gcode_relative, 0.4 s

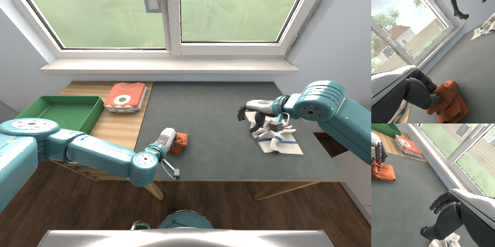R 470 -239 913, 0 0 -100, 93 38 0, 46, tips 15 16 125, 21 77 125, 4 78 125. L 446 54 822, 39 -11 -91, -89 22 -41, 2, tips 14 -34 125, 22 -51 126, 5 -53 126. Base. Head 0 52. Camera 169 0 1292, 62 0 -78, 0 -100 0

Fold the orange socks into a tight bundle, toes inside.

T1 G91 G1 X0.0 Y0.0 Z0.0 A0.0 B0.0 C0.0 S46.2
T2 G91 G1 X-1.5 Y0.4 Z-1.6 A0.0 B-0.3 C-0.2 S0.0
T2 M100 (thumb) -1.2 3.1 2.9
T2 M100 (index) 0.0 -3.5 3.0
